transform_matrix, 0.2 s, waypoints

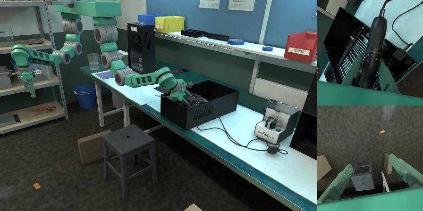R 470 77 898, 0 0 -100, 0 -100 0, 104. L -142 828 912, -70 15 -70, 71 30 -64, 39. Base. Camera 799 1557 1454, -62 -65 -44, -72 69 1
right matrix: 1.000 0.000 0.000 0.470 0.000 -1.000 0.000 0.077 0.000 0.000 -1.000 0.898; gripper: 0.104
left matrix: -0.112 0.710 -0.695 -0.142 0.943 0.297 0.151 0.828 0.314 -0.638 -0.703 0.912; gripper: 0.039
base: 0.000 0.000 0.000

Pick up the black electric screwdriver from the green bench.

right matrix: 1.000 0.000 0.000 0.470 0.000 -1.000 0.000 0.078 0.000 0.000 -1.000 0.898
left matrix: -0.113 0.709 -0.697 -0.142 0.941 0.301 0.153 0.828 0.318 -0.638 -0.701 0.913; gripper: 0.030
